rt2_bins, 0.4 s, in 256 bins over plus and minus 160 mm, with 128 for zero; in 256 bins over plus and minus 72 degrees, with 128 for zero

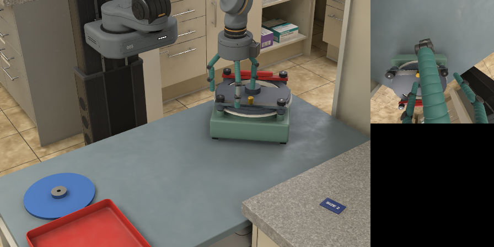R 583 101 177, -1 0 -100, 0 -100 0, 128. Base. Camera 1741 -802 993, -72 45 -53, 55 84 -3

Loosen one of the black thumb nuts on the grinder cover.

0 130 133 134 128 128 90 0 128 128 128
